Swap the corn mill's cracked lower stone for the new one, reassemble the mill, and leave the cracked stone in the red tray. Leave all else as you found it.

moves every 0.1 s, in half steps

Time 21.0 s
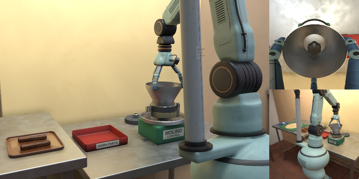C510 R527543543500600500400500504142t500417645i574542644m426542644e563433480

R500472500
R499452502m548477507
R502436501
R508430501
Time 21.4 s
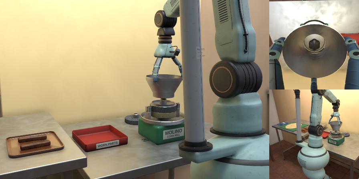C510 R527532543500600500400500504142t500417645i574542644m426542644e565432476

R518430504i453477507
R548446509
R578466514m549478507
R594492515
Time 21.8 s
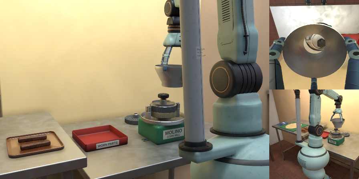C510 R540523545499600500400499504142t500417645i574542644m426542644e569431470

R598514517
R596530516i452478507
R593542515
R591552514
